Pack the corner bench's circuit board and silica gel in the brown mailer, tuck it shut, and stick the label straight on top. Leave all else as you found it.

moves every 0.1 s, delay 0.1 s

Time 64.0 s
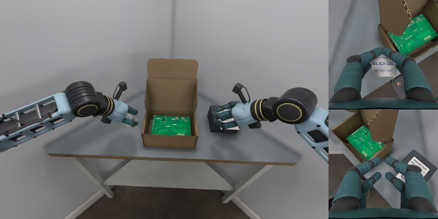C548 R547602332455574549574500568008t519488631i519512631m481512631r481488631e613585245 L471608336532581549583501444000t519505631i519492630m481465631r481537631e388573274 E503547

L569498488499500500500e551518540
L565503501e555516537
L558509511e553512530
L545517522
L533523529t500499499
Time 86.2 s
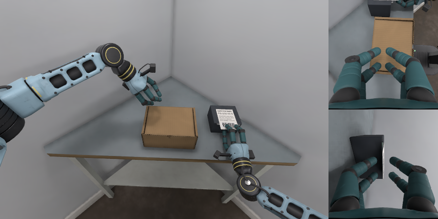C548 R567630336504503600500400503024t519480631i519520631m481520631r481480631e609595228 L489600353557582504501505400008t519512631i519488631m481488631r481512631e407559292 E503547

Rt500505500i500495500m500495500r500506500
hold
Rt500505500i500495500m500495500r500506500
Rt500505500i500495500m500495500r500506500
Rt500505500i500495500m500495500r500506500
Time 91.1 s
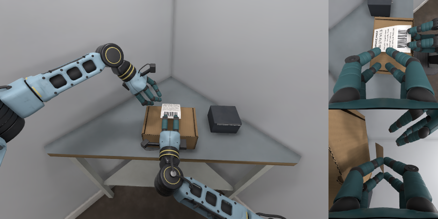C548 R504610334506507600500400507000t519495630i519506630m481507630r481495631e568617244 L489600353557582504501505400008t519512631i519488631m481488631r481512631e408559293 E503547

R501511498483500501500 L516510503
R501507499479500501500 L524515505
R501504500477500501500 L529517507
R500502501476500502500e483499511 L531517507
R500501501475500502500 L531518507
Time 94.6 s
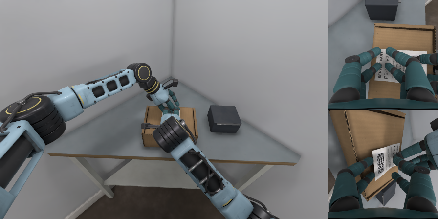C547 R504616336504571571505429571036t518474631i519526631m481526631r481474631e552614254 L508618358557582504501505400008t519512631i519488631m481489631r481511631e426566298 E503547

hold
Lm500498501
hold
R500500501
hold
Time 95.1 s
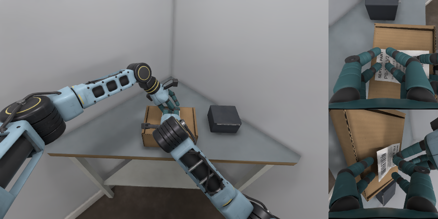C547 R504616336504571571505429571036t518474631i519526631m481526631r481474631e552614254 L508618358557582504501505400008t519512631i519488631m481489631r481512631e426566298 E503547

hold
Lr500505503
Lm500497501r500506503
hold
R501500499
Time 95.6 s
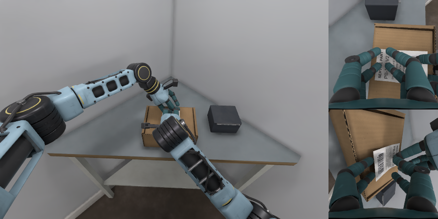C547 R504616336504571571505429570036t518474631i519526631m481526631r481474631e552614254 L508618358557582504501505400008t519512631i519488631m481488631r481511631e426566298 E503547

R501495492498500500500
R503490485496500500500t500494500i500506500m500506501r500494500
R513486479495500500500t500482500i500518500m500518501r500482500
R526485477496500500500t500471500i500529500m500529500r500471500 Lt500505500i500495500m500491500r500513502
R541485476t500468500i500534500m500534500r500466500e527505488 L500499500t500507500i500493500m500488500r500516502
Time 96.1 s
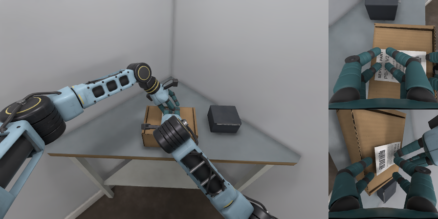C547 R505613332504573568505432573047t518468631i519531632m481531631r481469631e552615253 L508618358557582504501505400008t519512631i519488631m481488631r481511631e426566298 E503547

R552485477499499500500i500527499m500527499r500473499 L502492498m500487500r500517502
R559485482499497500500t500487499 L512491487r500517502
R562486488498494499500 L521494477m500499500r500507500
R564487498497490499500 L520504478m500504500r500496499
R564488507496488499500t500499500 L511510488r500492499
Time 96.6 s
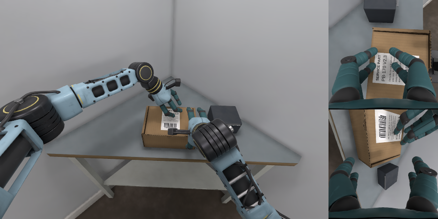C548 R529607322500575566501434575112t518435631i519566631m481566631r481434631e570616244 L512616353557582504501505400022t519519631i519481631m481477631r481528633e425565298 E503547

R560490513496487499500 L503511496r500492499
R554491514497488499500 L500505499
R542493511498490499500 L499498500r500496499
R530495508498493499500 L499492497
R516497505499496499500 L498491482r500496499
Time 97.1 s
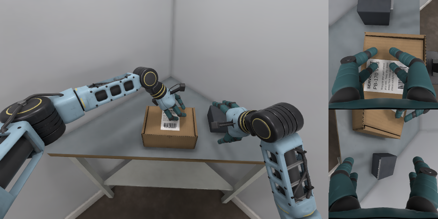C547 R551603327489578562488437577112t518434631i519567631m481566631r481434631e580614244 L514618351557582504501504400022t519519631i519481631m481481631r481521631e425567298 E503547

L497495466r500499500
L497504467
L498511480e492504497
L500511493e499503499
L500506499e501501500
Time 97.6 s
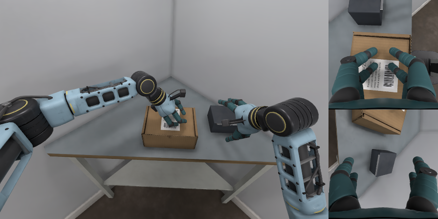C548 R555602328488579561484438577112t518434631i519567631m481566631r481434631e582613244 L513618342557582505501505400022t519519631i519481631m481481631r481519631e419566296 E503547

L500497500e500498500
L498491500e498495500
R500500499 L487490500
L477494500
L479504500
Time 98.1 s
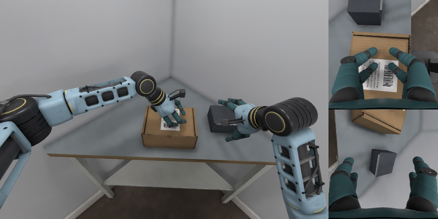C548 R555603328488579560484438577112t518434631i519567631m481566631r481434631e582612244 L511616342557582504501505400022t519519631i519481631m481481631r481519631e416565295 E503547

L488511500
L496511500
L499505499
L500497499
L498491499
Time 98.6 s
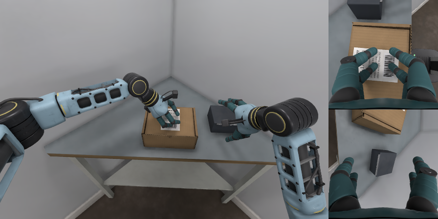C548 R555602328488579561484438577112t518434631i519567631m481566631r481434631e582613244 L507618342557582504501505400022t519519631i519481631m481480631r481518631e414566295 E503547

L488490500
L478494500
L479504499
L488511499
L496511499
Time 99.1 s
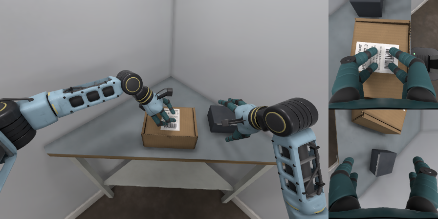C548 R555602328488579561484438577112t518434631i519567631m481566631r481434631e582613244 L501617342557582504501505400022t519519631i519481631m481481631r481519631e410566292 E503547

L500505500
L500497500
L500491503
L501490518
L502493531e523496511
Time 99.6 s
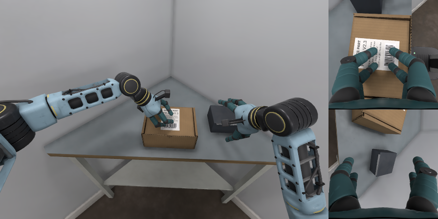C548 R555603328488579560484438577112t518434631i519567631m481566631r481434631e582612244 L501617343557582504501504400022t519519631i519481631m481481631r481519631e411566293 E503547

L502503529
L502510516
L500510505
hold
hold
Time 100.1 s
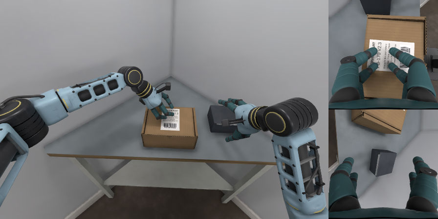C548 R555602328488579561484438577112t518434631i519567631m481566631r481434631e582613244 L502618352558582504500504400022t519519631i519481631m481481631r481519631e416566295 E503547

hold
hold
Lr500501501
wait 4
R498499499
hold
hold
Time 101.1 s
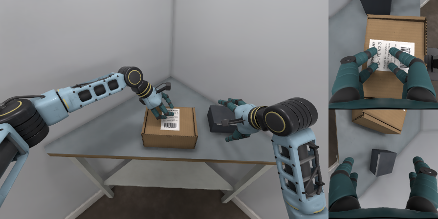C547 R555602328488579561484438577112t518434631i519567631m481566631r481434631e582613245 L502618352557582504501504400022t519519631i519481631m481481631r481519631e416566296 E503547

R499500500 Lr500501501
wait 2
L499493499t500512500i500488500m500487501r500514501
L496481498t500523500i500477500m500471500r500530500
L487471495500498499500t500534500i500466500m500460498r500545497
L474469490500496499500t500537500i500461500m500460499r500540498
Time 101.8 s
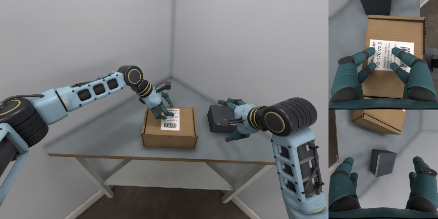C548 R554602328488579560484438577112t518434631i519567631m481566631r481434631e582612244 L501614352557582504501504400050t519534632i519468632m481466632r481535632e414564295 E503547

L458474484500494499500t500527499i500471499m500475499r500525499
L447480481500493498500e450489473
L440484480500492498500r500502500
L438486479499491498500m500499500
L440486479499491498500
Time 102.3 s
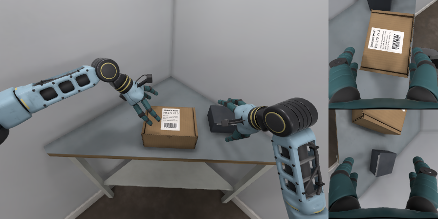C548 R555602328488579560484438577112t518434631i519567631m481566631r481434631e582613244 L481605346558580511511505401112t519566631i519435631m481435631r481566631e394560283 E503547

L445487480499492499500
L455489484499494499500
L467492488499496500500
L481496493
L492498496
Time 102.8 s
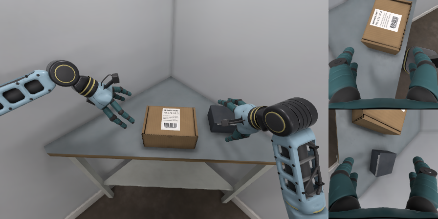C548 R555602328488579560484438577112t518434631i519567631m481566631r481434631e582613244 L462600340559579516521504402112t519566631i519434631m481434631r481566631e382558271 E503547

hold
L501499498500500500500
hold
L500500499
L500500499
hold
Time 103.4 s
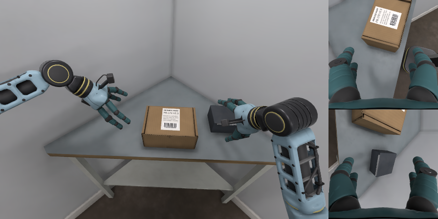C548 R555602328488579560484438577112t518434631i519567631m481566631r481434631e582613244 L460600339558579517522504403112t519566631i519434631m481434631r481566631e381558269 E503547

hold
hold
hold
L501499499
hold
hold
hold
L501499498
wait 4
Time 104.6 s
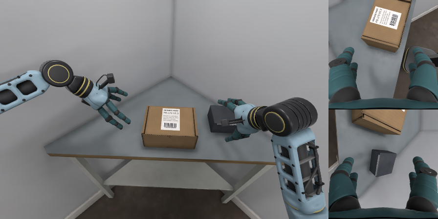C548 R555602328488579560484438577112t518434631i519567631m481566631r481434631e582613244 L460600339558579517522504403112t519566631i519434631m481434631r481566631e381557269 E503547

hold
hold
hold
hold
hold
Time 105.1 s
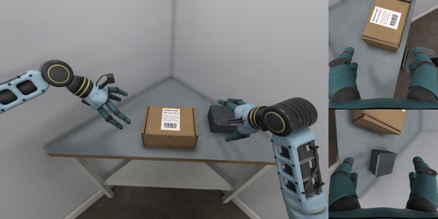C548 R555602328488579560484438577112t518434631i519567631m481566631r481434631e582613244 L460600339558579516522504403112t519566631i519434631m481434631r481566631e381557269 E503547

done
